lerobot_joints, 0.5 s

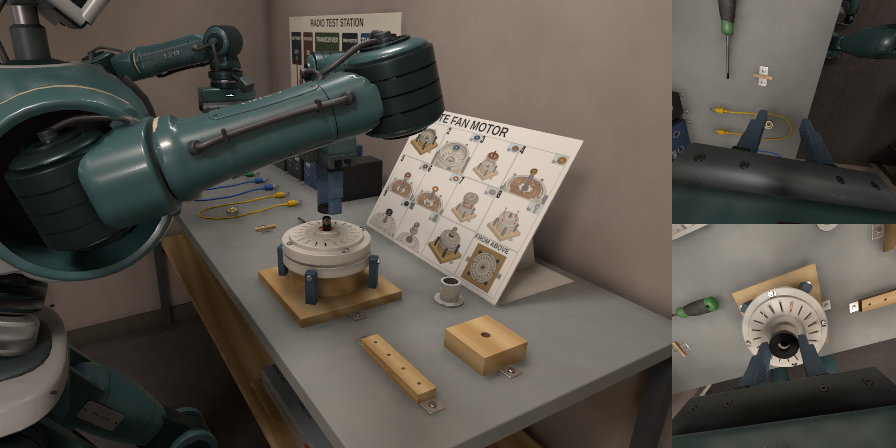R joints 106 18 -96 98 -75 87 -97, 416 -15 163, 0 1 -100, -8 -100 -1, 39. L joints 116 75 -97 120 -75 103 -47, 354 328 201, -1 1 -100, -100 5 1, 46. Torso joints 323. Base. Camera 50 -731 436, 44 82 -36, 88 -47 0
{"right_j1.pos": 106.3, "right_j2.pos": 18.2, "right_j3.pos": -95.8, "right_j4.pos": 98.4, "right_j5.pos": -74.9, "right_j6.pos": 86.9, "right_j7.pos": -96.6, "right_grip.pos": 35, "left_j1.pos": 116.2, "left_j2.pos": 75.1, "left_j3.pos": -97.1, "left_j4.pos": 120.0, "left_j5.pos": -74.7, "left_j6.pos": 103.0, "left_j7.pos": -46.8, "left_grip.pos": 42, "t1.pos": 322.7, "forward.pos": 0.0, "left.pos": 0.0, "turn_left.pos": 0.0}

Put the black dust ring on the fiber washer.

{"right_j1.pos": 104.3, "right_j2.pos": 18.4, "right_j3.pos": -97.2, "right_j4.pos": 100.1, "right_j5.pos": -77.0, "right_j6.pos": 84.8, "right_j7.pos": -95.2, "right_grip.pos": 32, "left_j1.pos": 116.2, "left_j2.pos": 75.1, "left_j3.pos": -97.1, "left_j4.pos": 120.0, "left_j5.pos": -74.7, "left_j6.pos": 103.0, "left_j7.pos": -46.8, "left_grip.pos": 42, "t1.pos": 322.7, "forward.pos": 0.0, "left.pos": 0.2, "turn_left.pos": 0.0}
